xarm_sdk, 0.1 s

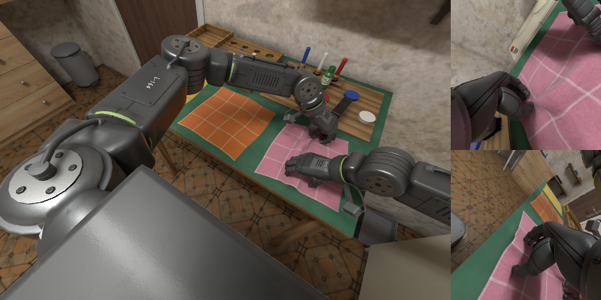R 395 -17 813, 11 1 -99, 0 100 1, 52, tips 12 7 104, 18 72 105, 3 72 105, -11 72 103, -23 74 91. L 561 -8 813, 20 -2 -98, 0 100 -3, 14, tips 14 -32 101, 17 -60 105, 4 -56 104, -11 -56 102, -23 -58 92. Base. Head 34 57. Camera 110 39 1279, 44 31 -84, 57 -82 0
right.set_servo_cartesian([395.1, -17.5, 812.6, 179.4, 6.4, 179.7])
right.set_gripper_position(551)
right.move_thumb(12.4, 7.2, 104.3)
right.move_index(17.6, 72.2, 105.1)
right.move_middle(3.3, 72.0, 105.4)
right.move_ring(-10.6, 72.5, 102.6)
right.move_little(-23.0, 74.1, 91.4)
left.set_servo_cartesian([560.9, -7.8, 812.8, -178.5, 11.8, -179.6])
left.set_gripper_position(144)
left.move_thumb(14.0, -31.8, 101.5)
left.move_index(17.1, -59.8, 105.1)
left.move_middle(3.8, -56.2, 104.2)
left.move_ring(-10.7, -55.8, 102.2)
left.move_little(-22.8, -57.8, 92.0)
base.move(0.0, 0.0, 0.0)
head.move(34.4, 57.2)

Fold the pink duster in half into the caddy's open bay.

right.set_servo_cartesian([395.2, -18.1, 810.0, 179.4, 6.2, 179.7])
right.set_gripper_position(454)
right.move_thumb(13.4, 16.2, 103.8)
right.move_index(17.7, 66.7, 105.1)
right.move_middle(3.3, 69.5, 104.9)
right.move_ring(-10.6, 66.5, 102.6)
right.move_little(-23.0, 68.1, 91.4)
left.set_servo_cartesian([561.4, -6.2, 809.0, -179.0, 11.7, -179.7])
left.set_gripper_position(249)
left.move_thumb(13.0, -18.9, 103.9)
left.move_index(17.1, -61.3, 105.0)
left.move_middle(3.8, -61.8, 105.2)
left.move_ring(-10.7, -61.6, 102.8)
left.move_little(-23.3, -61.9, 92.0)
base.move(0.0, 0.1, 0.0)
